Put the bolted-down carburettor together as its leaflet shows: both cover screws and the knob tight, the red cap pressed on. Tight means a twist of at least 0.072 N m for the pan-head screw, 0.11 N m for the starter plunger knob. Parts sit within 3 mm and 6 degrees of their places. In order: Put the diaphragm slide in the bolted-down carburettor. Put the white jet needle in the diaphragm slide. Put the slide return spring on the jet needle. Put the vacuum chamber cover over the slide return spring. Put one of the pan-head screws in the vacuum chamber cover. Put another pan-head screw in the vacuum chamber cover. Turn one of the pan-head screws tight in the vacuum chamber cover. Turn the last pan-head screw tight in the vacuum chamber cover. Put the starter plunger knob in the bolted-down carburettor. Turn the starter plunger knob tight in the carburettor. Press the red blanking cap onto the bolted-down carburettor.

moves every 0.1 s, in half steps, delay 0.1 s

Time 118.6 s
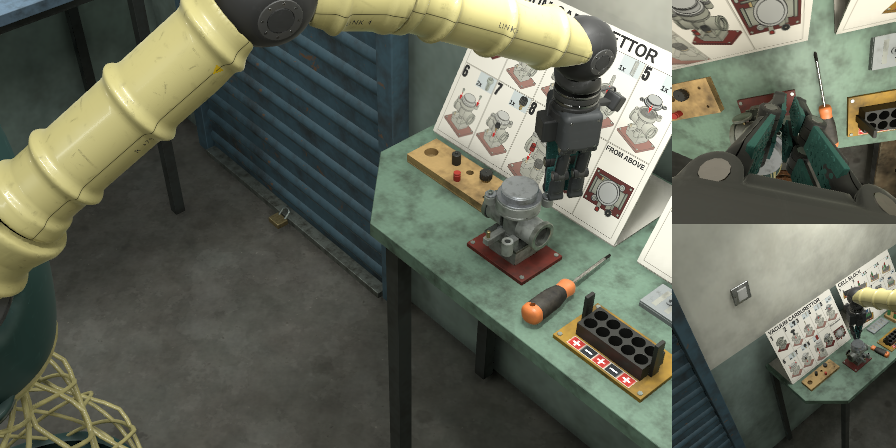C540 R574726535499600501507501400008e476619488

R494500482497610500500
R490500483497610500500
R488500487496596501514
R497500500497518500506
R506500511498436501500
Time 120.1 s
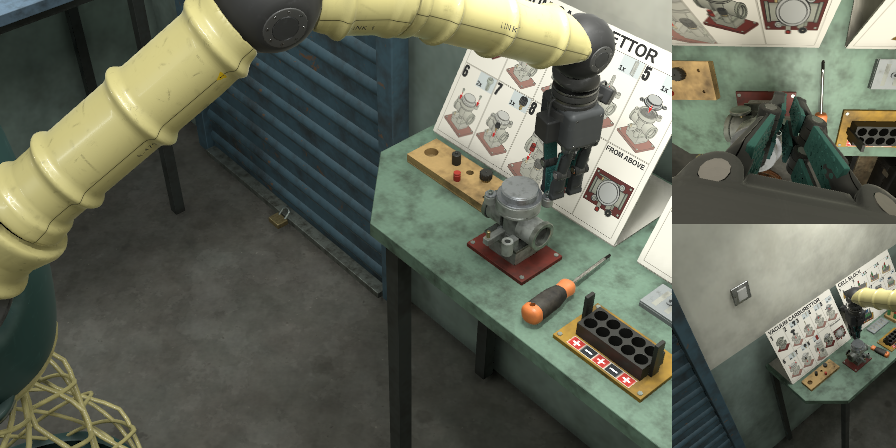C540 R574726536499600500528501404008e477620486

R497500480497612500500
R493500480497610500500
R490500483496610501500
R488500487496596501514
R497500500498518501506e498500507
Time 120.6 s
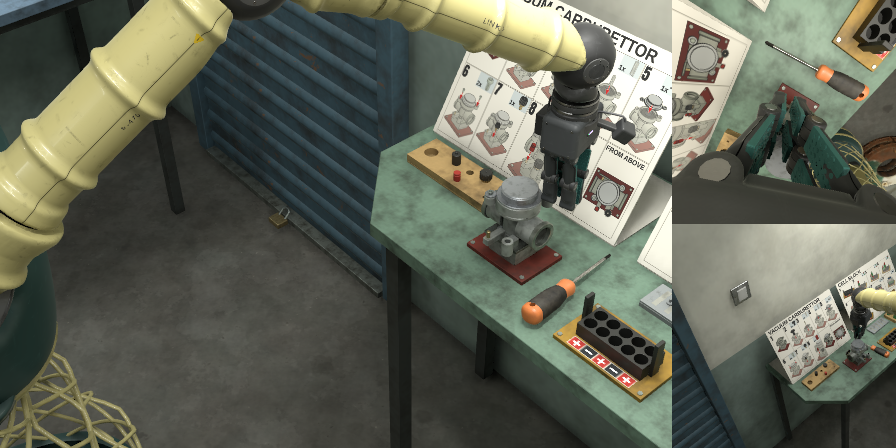C540 R572726531500600501432500427009e470616498

R506500511500436500500
R511502514500396500500
R509500518500388500500
R504500522500388500500
R500500520502388499500
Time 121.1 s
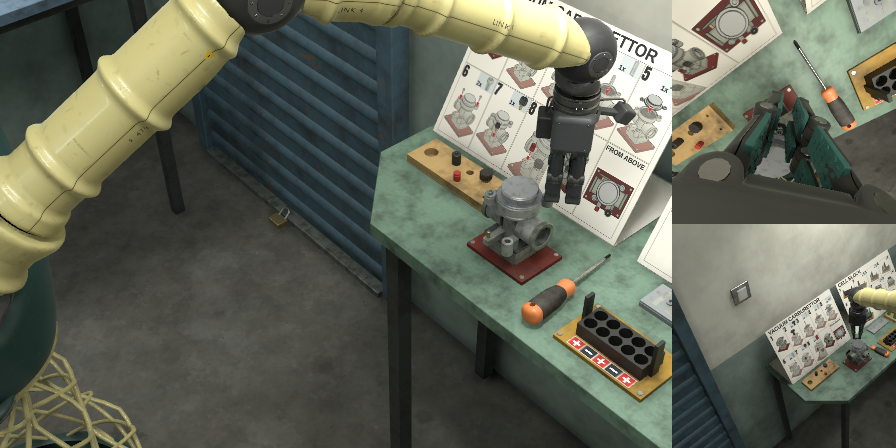C540 R574726534499600500491500400014e473618493

R494500519502390499500
R493500518503398500500
R494500512501436502500e513510468
R497500502500478500500
hold
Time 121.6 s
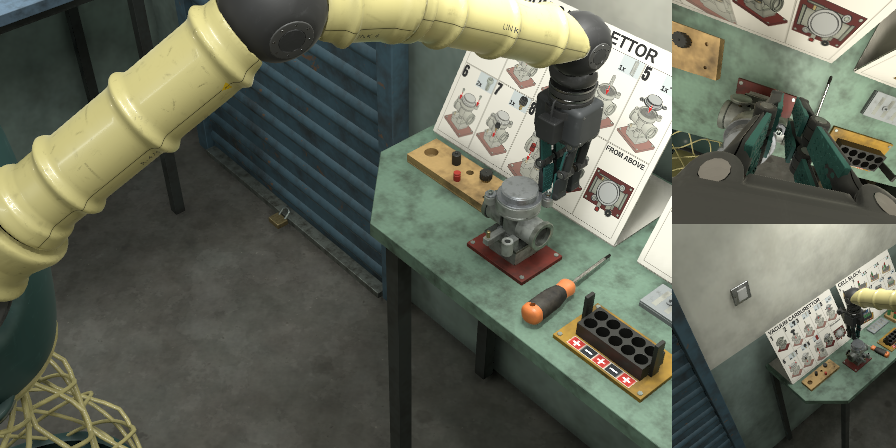C540 R573726538499600500565500424014e478621483

hold
R502502493500546500486
R506502485500592500500
R507502482499610498500
R503502480499612498500
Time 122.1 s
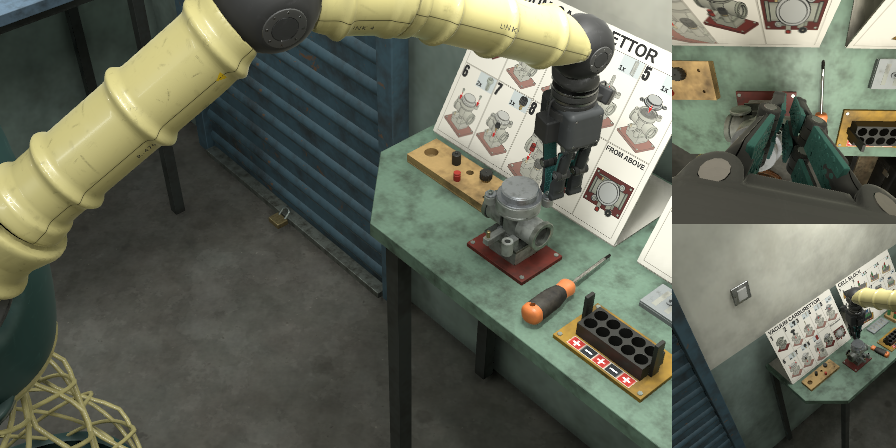C540 R574726536499600500528501404008e477620486

R498502481497612500500
R494502482497610500500
R490502483497610500500
R488502487497596500514
R496502498498518501506
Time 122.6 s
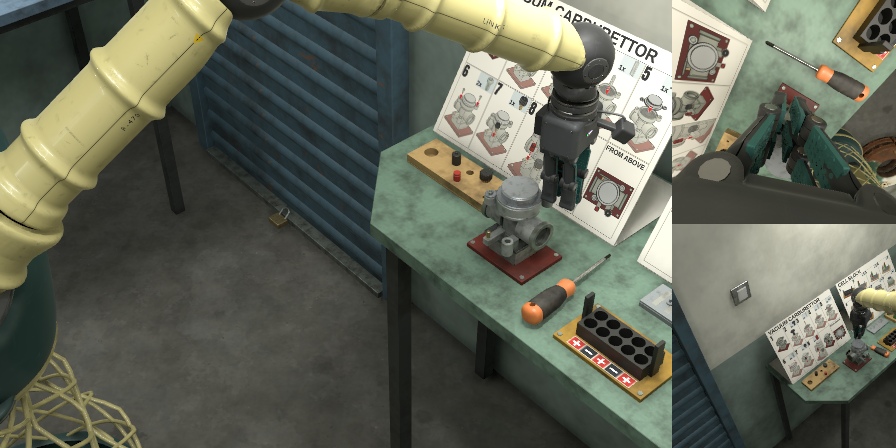C540 R572726531500600501432501427008e470616498

R507502510498436501500
R514504515500396500500e530512450
R510502520500388500500e531514447
R501502522500388500500
R497502522502386499500
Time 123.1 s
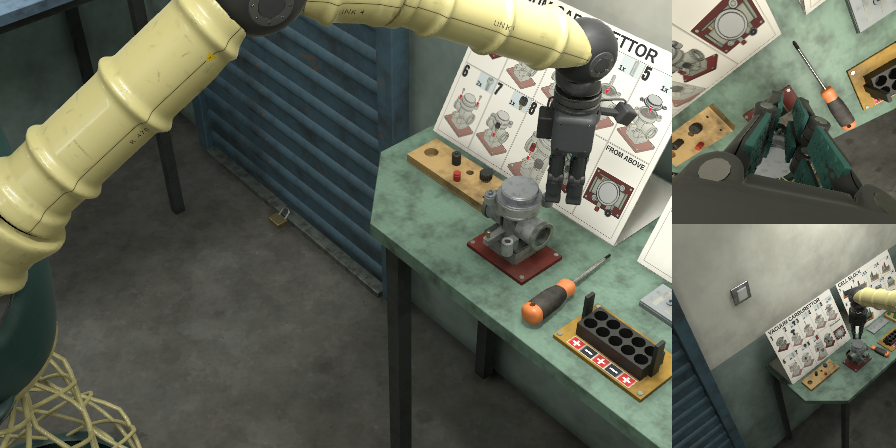C540 R574726534499600500489500401014e473618492

R496502521502388499500
R495502516503404500486
R500502503501480502500
R506502488500564500500
R505502484499604498500
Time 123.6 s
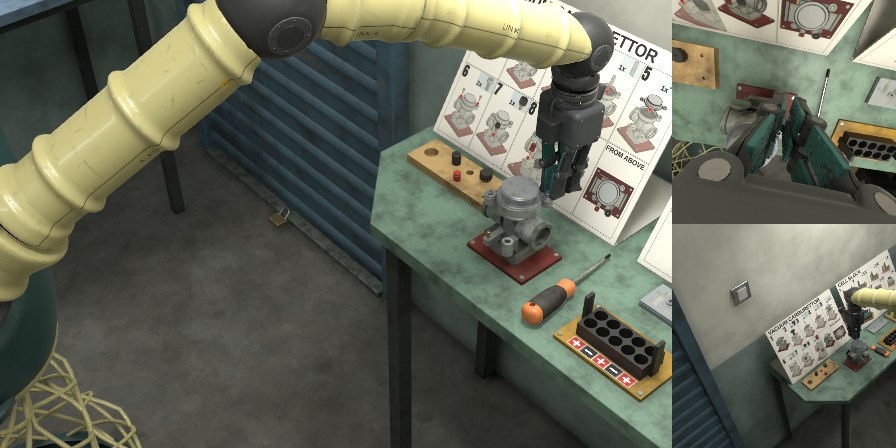C540 R573726537499600500547501412008e478620484

R501502482499612498500
R497502480497612500500
R493502480497614500500
R490502483496612501500e471488549
R488502487496596501514
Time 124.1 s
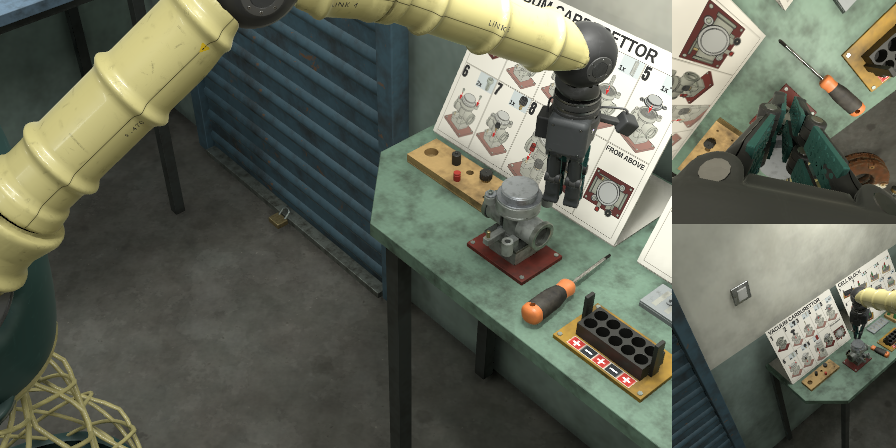C540 R573726531500600501447501415008e472617495

R496502498497520500506
R506502511498436501500
R511504514500398500500
R510502517500390500500
R506502521502390499500
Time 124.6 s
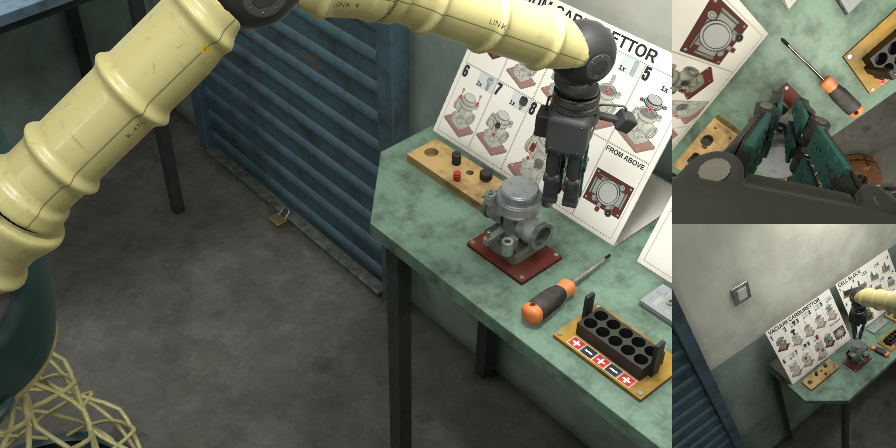C540 R573726533499600500470500405014e472617495

R497502522502388499500
R494502519502388499500
R495502516500404500486
R499502506500482500500
R504502489500564500500
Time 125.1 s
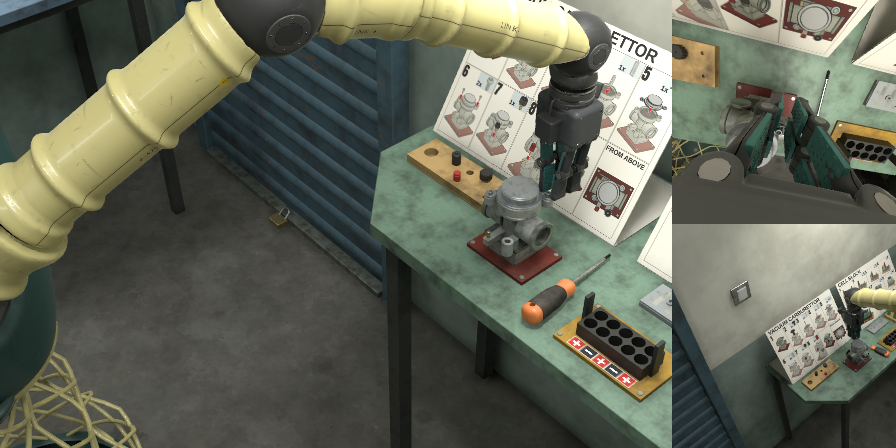C540 R573726538500600499557500418009e477620484

R504502482500604500500e484492532
R500502480499612498500e480490537
R497502480497614500500
R493502480497614500500
R487502482497614500500
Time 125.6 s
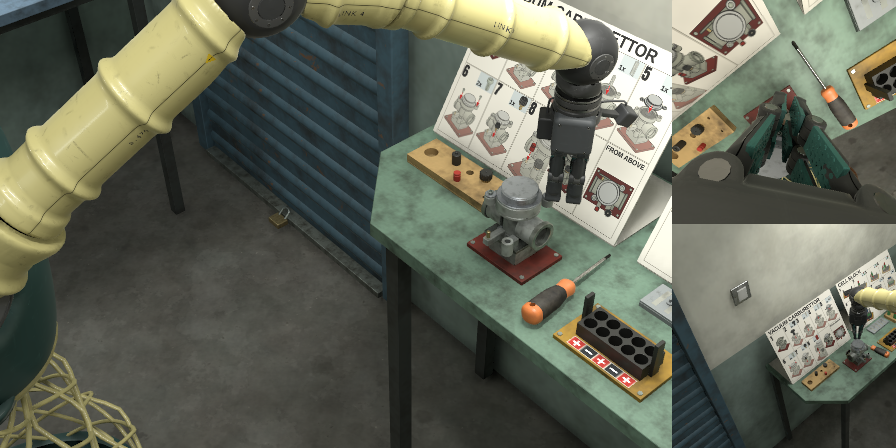C540 R574726533499600501467501406008e473618492

R488502487497598500514
R496502498496520501506
R506502511498438501500
R512504516500398500500
R508502517500390500500
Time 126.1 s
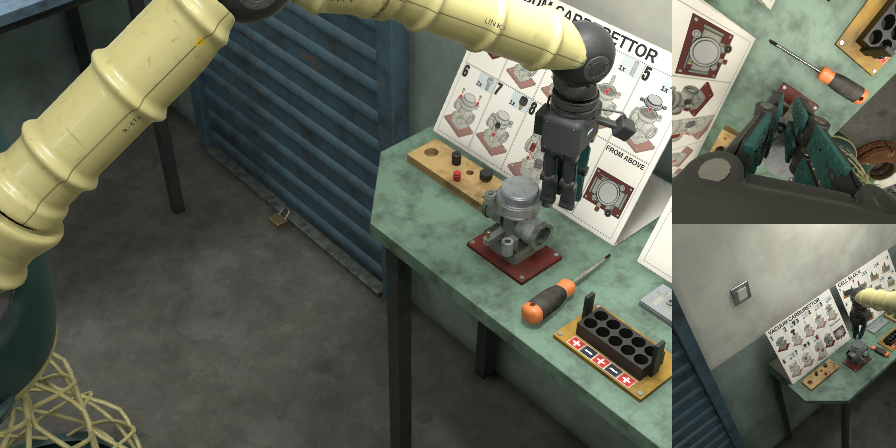C540 R573726532499600501451500413014e470617497

R504502522500390500500
R500502523500390500500
R494502519502390499500
R493502518502404499486
R498502504502482499500
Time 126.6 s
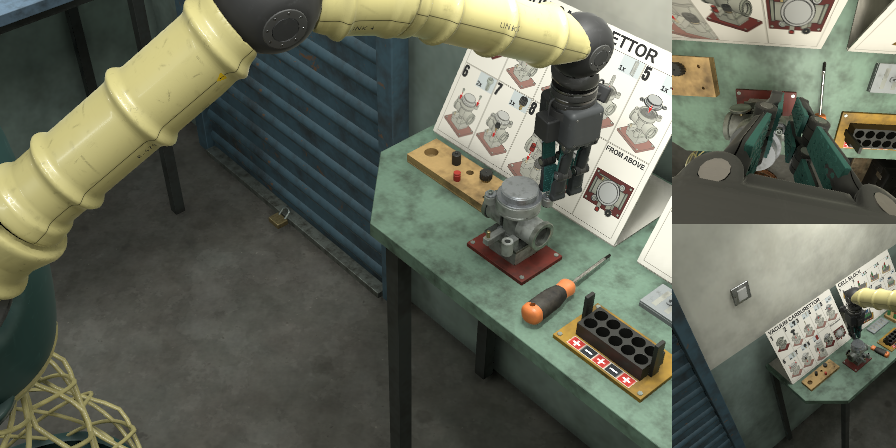C540 R573726537499600500549500413014e477620486

R504502489502564499500e494494515
R504502482500604500500
R500502480500612500500
R497502480497616500500
R493502480497616500500
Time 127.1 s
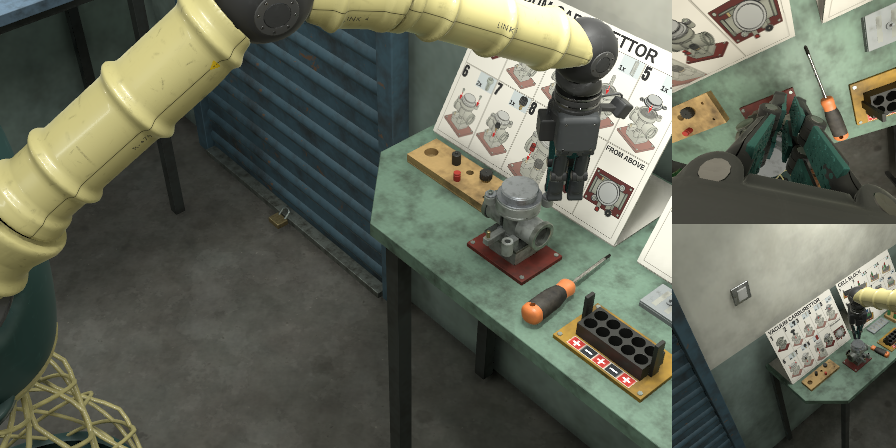C540 R574726534499600501487501401008e475618489

R488502484496612501500
R488502487496598501514
R496502498497522500506
R504502509500440500500
R511504514500400500500
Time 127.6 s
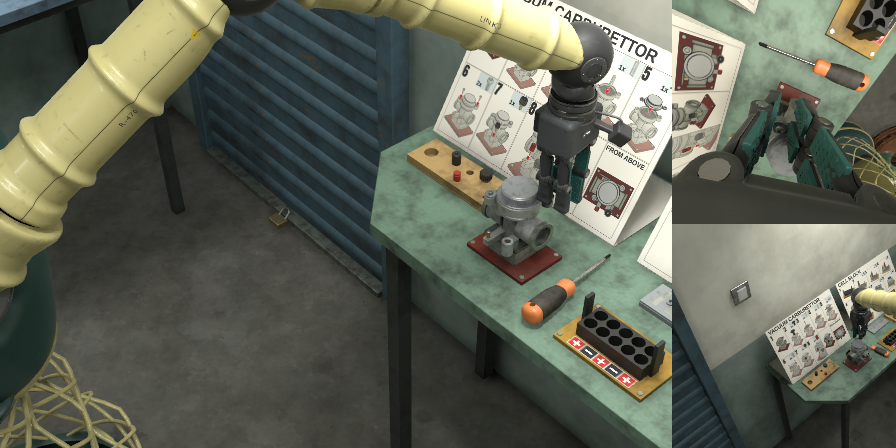C540 R572726531500600500435500424015e469616499

R510502517500390500500
R504502522500390500500
R498502521502388499500e526512451
R494502519502390499500e523512450
R493502518502398499500
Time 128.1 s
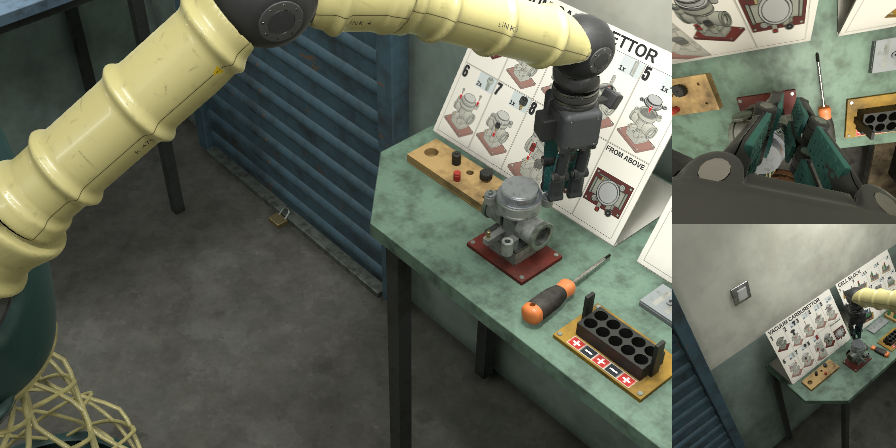C540 R573726536499600500532500405014e476619488

R494502512500436500500
hold
hold
R499502498503500500500
hold
